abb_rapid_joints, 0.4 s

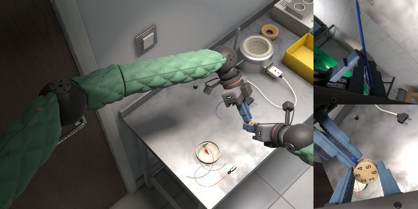R joints 46 74 -75 111 -113 23 -149, 710 -399 187, 55 45 -70, 28 -89 -36, 39. L joints 73 -8 -97 51 125 -72 120, 732 -379 207, -54 -44 -72, 83 -41 -37, 7. Torso joints 927. Camera 158 -187 1190, 52 9 -85, 8 -100 -6
T_ROB_R: MoveAbsJ [45.5,74.1,-74.9,111.1,-113.2,22.7,-148.9], vmax, fine, tool0;
T_ROB_R: g_MoveTo 39.3;
T_ROB_L: MoveAbsJ [72.7,-8.3,-97.1,51.3,124.5,-71.8,120.3], vmax, fine, tool0;
T_ROB_L: g_MoveTo 7.3;
Set_torso [926.6];

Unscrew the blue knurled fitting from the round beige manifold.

T_ROB_R: MoveAbsJ [45.5,74.1,-74.8,111.1,-113.2,22.7,-148.9], vmax, fine, tool0;
T_ROB_R: g_MoveTo 29.2;
T_ROB_L: MoveAbsJ [75.4,-8.8,-102.5,51.3,130.6,-69.6,165.7], vmax, fine, tool0;
T_ROB_L: g_MoveTo 21.3;
Set_torso [925.8];
